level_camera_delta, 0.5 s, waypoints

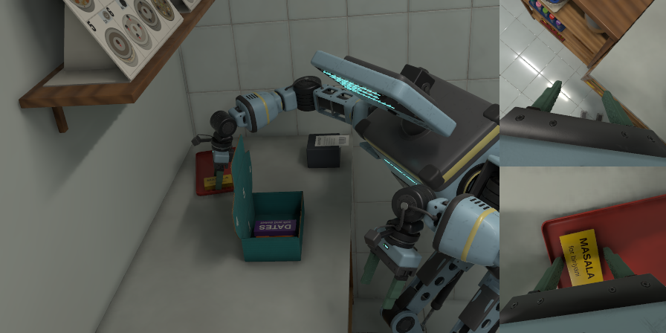R -227 1022 1779, -22 97 -2, -11 0 99, 75. L 168 869 984, -39 91 -14, -35 0 94, 77. Base. Camera 1862, -6 48 87, 99 11 0

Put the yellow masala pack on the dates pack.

R500500500500500500488 B500500500
